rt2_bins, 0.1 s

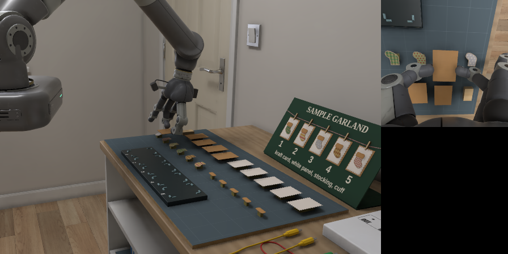R 474 333 53, -21 -2 -98, -26 97 3, 42, tips 0 -33 158, 30 115 165, 0 32 161, -30 117 164. Base. Camera 334 -977 427, 15 95 -26, 99 -15 2

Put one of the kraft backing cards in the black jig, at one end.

0 117 114 128 129 127 128 209 128 128 128 128 128 128 128 128 128 128 128 127 128 128 128
